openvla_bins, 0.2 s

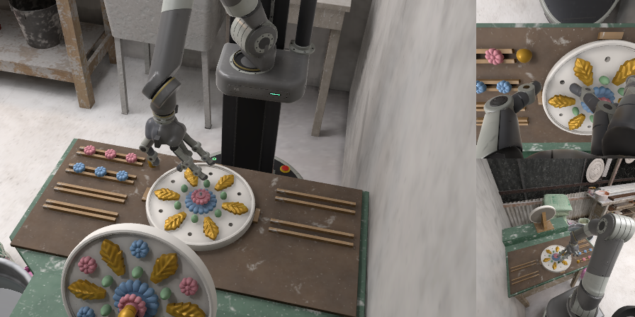R -210 13 1531, -4 71 71, 97 21 -16, 54, tips 0 -39 176, 30 124 157, 0 38 178, -30 121 160. Camera 1959, 4 -71 -70

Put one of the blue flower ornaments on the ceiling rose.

89 127 127 125 184 184 89 128 128 128 128 128 128 128 128 128 128 128 128
